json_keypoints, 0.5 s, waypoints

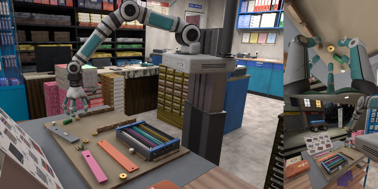R 685 -64 63, 0 1 -100, 87 49 0, 79, tips 0 -54 147, 41 -13 147, 25 35 147, -27 37 147, -42 -14 147. Base. Camera 689 1080 485, -30 -91 -27, -95 31 2
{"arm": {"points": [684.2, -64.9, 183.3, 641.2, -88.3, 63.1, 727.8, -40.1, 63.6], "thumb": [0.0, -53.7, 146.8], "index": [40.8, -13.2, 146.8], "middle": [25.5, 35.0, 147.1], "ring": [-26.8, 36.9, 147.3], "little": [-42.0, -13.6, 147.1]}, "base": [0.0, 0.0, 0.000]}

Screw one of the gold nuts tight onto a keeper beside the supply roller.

{"arm": {"points": [683.9, -64.6, 179.5, 657.0, -79.8, 59.5, 710.9, -48.7, 59.6], "thumb": [0.0, -32.5, 145.9], "index": [23.8, -7.9, 146.0], "middle": [15.4, 21.6, 146.3], "ring": [-16.7, 22.3, 146.4], "little": [-26.0, -8.1, 146.3]}}
